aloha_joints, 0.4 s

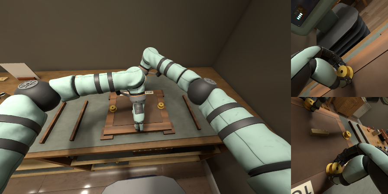R joints 92 21 -59 41 145 -108 -50, 583 -2 55, 0 0 -100, -52 86 0, 24, tips 13 20 105, 20 57 105, 5 57 106. L joints 94 31 -75 91 158 -109 -60, 384 -3 53, 0 0 -100, 99 13 0, 24, tips 14 -19 105, 20 -56 105, 5 -56 105. Torso joints 186. Base. Camera 185 -8 461, 66 -8 -75, -9 -100 2
[1.634, 0.549, -1.308, 1.587, 2.762, -1.903, -1.047, 0.30, 0.014, -0.019, 0.105, 0.020, -0.056, 0.105, 0.005, -0.056, 0.105, 1.598, 0.373, -1.024, 0.720, 2.531, -1.877, -0.880, 0.30, 0.013, 0.020, 0.105, 0.020, 0.057, 0.105, 0.005, 0.057, 0.106, 0.186, 0.000, 0.000, 0.000]

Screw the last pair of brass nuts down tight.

[1.557, 0.735, -1.278, 1.802, 2.464, -1.413, -0.714, 0.41, 0.013, -0.016, 0.105, 0.020, -0.061, 0.105, 0.005, -0.062, 0.105, 1.485, 0.595, -1.049, 1.208, 2.142, -1.356, -0.361, 0.09, 0.013, 0.030, 0.102, 0.019, 0.052, 0.104, 0.005, 0.052, 0.103, 0.187, 0.000, 0.000, 0.000]
